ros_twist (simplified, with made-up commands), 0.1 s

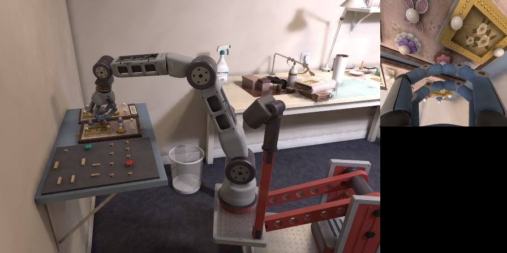R 896 -80 863, 27 -21 -94, 64 77 1, 0, tips 19 -7 129, 18 5 129, -18 6 131, -18 -6 131. Base. Camera 387 1019 1382, 9 -89 -44, -99 -11 0

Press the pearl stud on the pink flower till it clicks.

twist: {linear: {x: 0.000, y: 0.000, z: -0.040}, angular: {x: 0.00, y: 0.00, z: 0.00}}
gripper: {position: 0.000}
thumb: {thumb_x: 0.000, thumb_y: 0.036, thumb_z: -0.021}
index: {index_x: 0.000, index_y: -0.051, index_z: -0.031}
middle: {middle_x: 0.000, middle_y: -0.049, middle_z: -0.034}
ring: {ring_x: 0.000, ring_y: 0.050, ring_z: -0.036}
cmd_vel: {linear: {x: 0.000, y: 0.000}, angular: {z: 0.00}}
